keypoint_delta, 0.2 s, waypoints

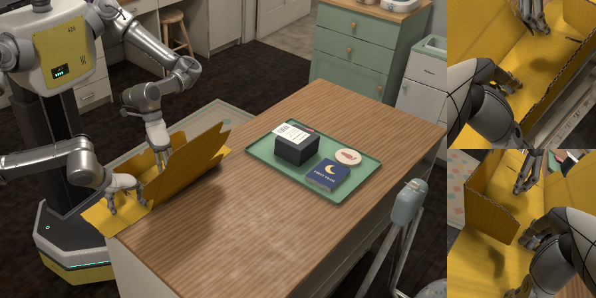R -308 962 957, -2 100 -1, 82 2 57, 73, tips 11 7 134, 23 96 136, 7 96 136, -11 96 131. L -237 954 1158, -8 99 14, -47 -16 87, 104, tips 9 11 133, 24 -111 135, 6 -112 135, -12 -113 131. Base. Camera 1822, -1 62 79, 100 1 0

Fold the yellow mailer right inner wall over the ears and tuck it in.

R487489470514509519521488523t500500500i499500500m500500500r500500500 L501510499500499502499501502t500499500i500498500m500499500r500500500 B500500500
